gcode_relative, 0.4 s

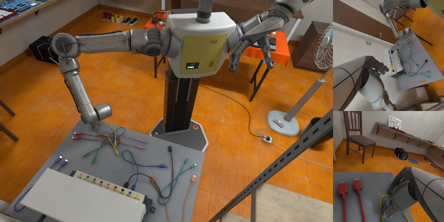R 153 -630 5, 10 -22 -97, -91 -41 0, 10, tips 17 32 123, 18 69 124, 7 47 77, -11 43 72. L 440 28 566, 50 0 -86, 13 99 8, 104, tips 9 10 133, 25 -112 135, 7 -113 135, -11 -113 131. Base. Camera 879 -369 923, -63 17 -76, 21 98 4

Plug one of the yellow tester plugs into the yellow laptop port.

T1 G91 G1 X0.7 Y0.0 Z5.8 A0.0 B0.0 C0.0 S9.9
T1 M100 (middle) 0.1 -0.2 1.8
